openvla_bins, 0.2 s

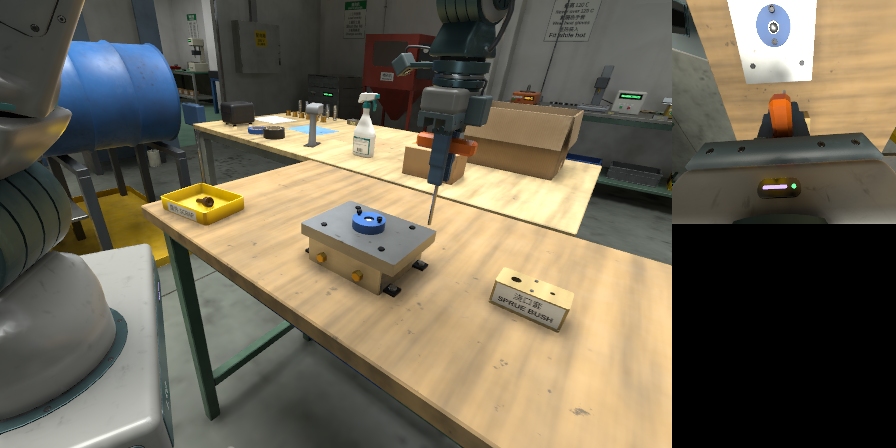R 155 -74 483, -4 89 46, 62 -34 71, 17. Base. Camera 342, 4 -89 -46

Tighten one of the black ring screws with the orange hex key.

114 125 133 129 102 114 0 128 128 128
